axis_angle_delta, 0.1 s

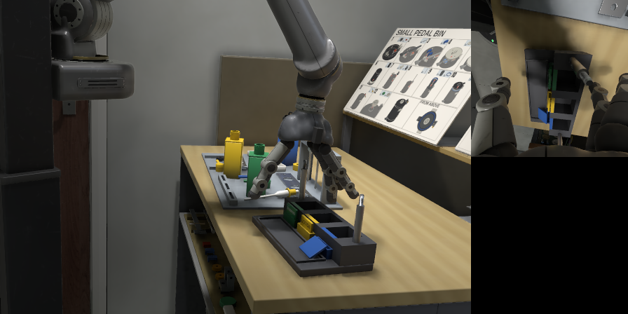R 335 -456 910, -8 4 -100, 91 -41 -9, 152, tips 0 -90 177, 30 125 157, 0 91 178, -30 125 157. Base. Camera -450 -1146 1234, 64 73 -24, 76 -65 6

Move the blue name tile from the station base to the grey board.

position: 0.0 0.0 0.5; thumb: 0.0 0.1 -0.1; index: 0.0 0.0 0.0; middle: 0.0 -0.4 0.0; ring: 0.0 0.0 0.0
base: 0.0 0.0 0.0
